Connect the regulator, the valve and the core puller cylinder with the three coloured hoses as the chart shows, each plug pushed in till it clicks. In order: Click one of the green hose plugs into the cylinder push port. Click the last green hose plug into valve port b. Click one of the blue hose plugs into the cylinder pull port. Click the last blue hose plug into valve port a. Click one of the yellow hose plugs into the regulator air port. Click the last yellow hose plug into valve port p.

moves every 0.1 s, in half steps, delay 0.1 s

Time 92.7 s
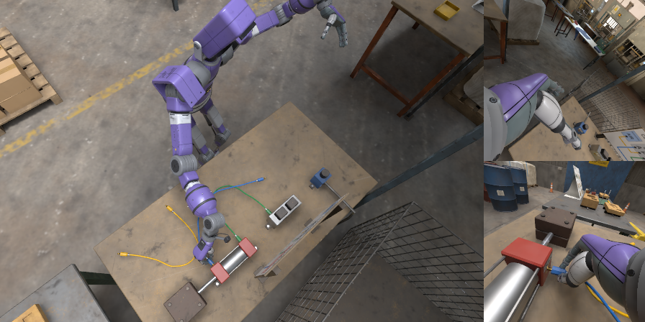C566 R485837278524593471424499435002t514534624i518558626m506546562r490543556e455793375 L614721494492545411406467491096t515512623i521394624m504394625r487393622e567754568

Rt506531486i504467482
Rt507535483i507465480
hold
R506500498t509544475i510458472
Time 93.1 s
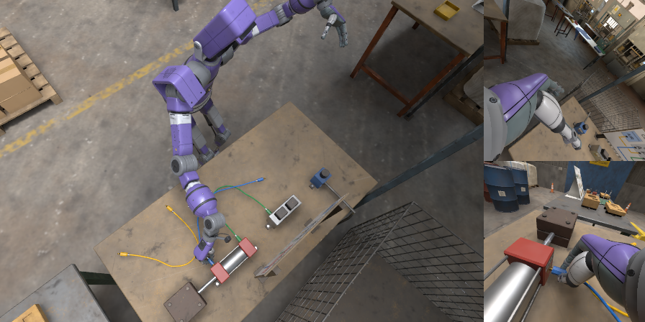C566 R486837278524593471424500435003t513534625i516558626m506546562r490543556e455793375 L614721494492545411406467491096t515512623i521394624m504394625r487393622e567754568

R511498498t510547471i511455467
R518498498i511454467
R522500498t510545472i512452466
R524500497t510542474i512450464
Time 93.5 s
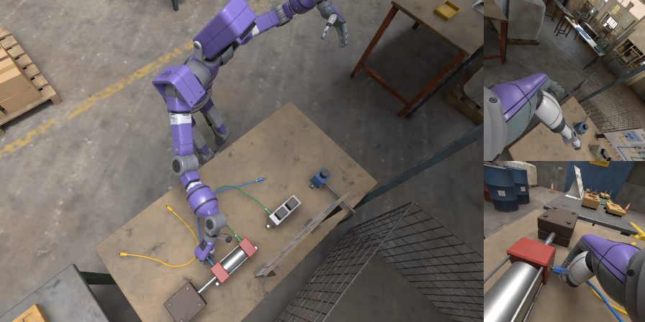C566 R487837278524593472424500435000t512540622i515564626m506546562r490543556e457793374 L614721494492545411406467491096t515512623i521394624m504394625r487393622e567754568

R526498496t510538477i513447463
R526498493t511535479i514444462
R527498490t510537475i513445466
R526498488
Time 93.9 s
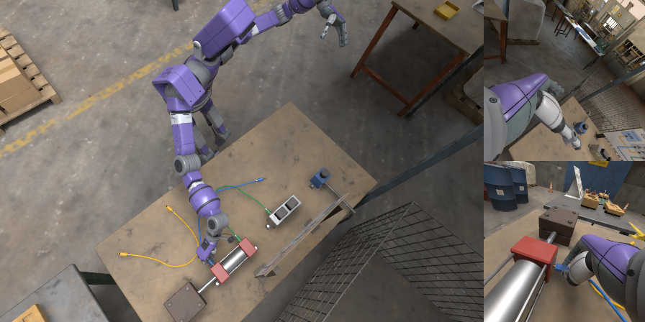C566 R489837278523593472423499436000t511545621i514568626m506546562r490543556e460792374 L613721494492545411406467491096t515512623i521394624m504394625r487393622e567754568

R520498487
hold
hold
hold
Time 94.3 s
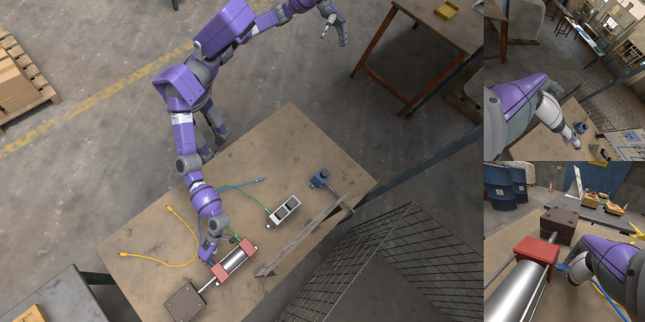C566 R489837278523593472423499436000t509546620i514569626m506546562r490543556e461791374 L614721495492545411406467491096t515512623i521394624m504394625r487393622e567754568

R517498489
hold
R521498492
R525498494
R526498496t512533478
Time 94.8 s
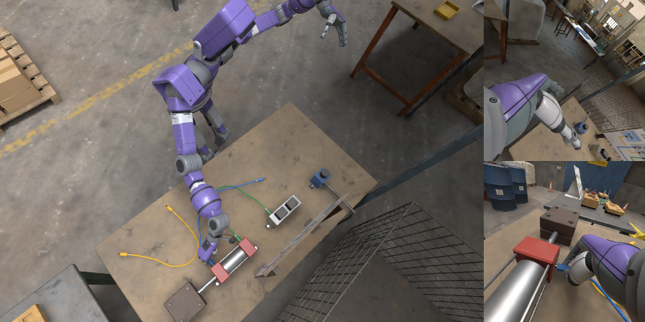C566 R490837278523593472423499436000t509547619i514570626m506546562r490543556e461791374 L613721494492545411406467491096t515512623i521394624m504394625r487393622e567754568

R527496497
R527496497
hold
R524496497
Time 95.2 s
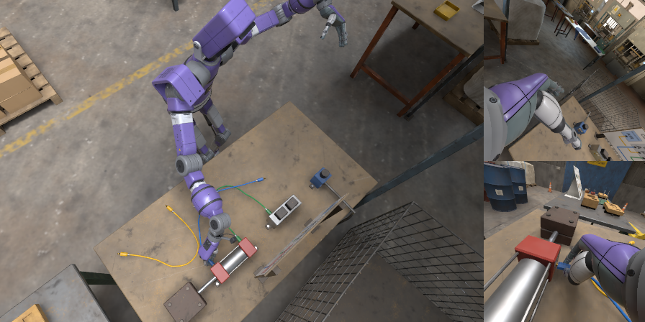C566 R490837279522593471423499437000t509551618i514574627m506546562r490543556e462791374 L613721494492545411406467491096t515512623i521394624m504394625r487393622e567754568

hold
hold
hold
R515498493t507517490i507457486
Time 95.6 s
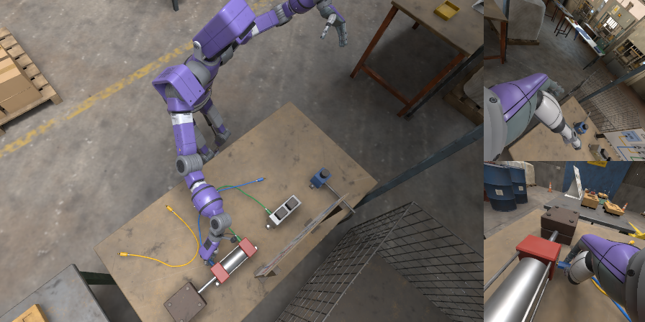C566 R491837279523593471423499437000t509552618i513575626m506546562r490543556e462792374 L613721494492545411406467491096t515512623i521394624m504394625r487393622e567754568

R508498495497494495500t501503499i501492500
R504498495t500499500i500501500
R501500494t500500499i500503499
R493502497496496498500t501499499i500502499
